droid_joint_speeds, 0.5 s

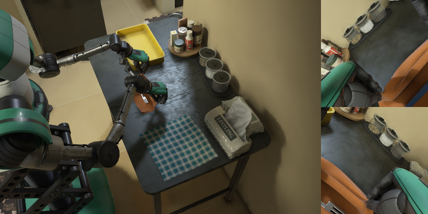R joints 50 4 -57 77 9 -72 47, 573 70 45, 4 0 -100, 99 16 4, 0, tips 15 38 125, 21 50 126, 4 48 126, -12 47 122, -28 49 109. L joints 23 27 -9 97 29 -68 0, 567 264 43, 3 0 -100, -98 20 -3, 0, tips 14 -39 125, 21 -51 126, 4 -49 126, -12 -47 122, -27 -49 109. Torso joints 242. Base. Camera 278 -775 1127, 21 58 -79, 93 -37 -2

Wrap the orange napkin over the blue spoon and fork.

[0.00, 0.00, 0.00, 0.01, 0.00, -0.01, 0.00, 1.00, 0.000, 0.000, 0.000, 0.000, 0.000, 0.000, 0.000, 0.000, 0.000, 0.000, 0.000, 0.000, 0.000, 0.000, 0.000, -0.01, 0.00, 0.00, 0.01, 0.00, 0.00, 0.00, 1.00, 0.000, 0.000, 0.000, 0.000, 0.000, 0.000, 0.000, 0.000, 0.000, 0.000, 0.000, 0.000, 0.000, 0.000, 0.000, 0.000, 0.000, 0.000, 0.000]
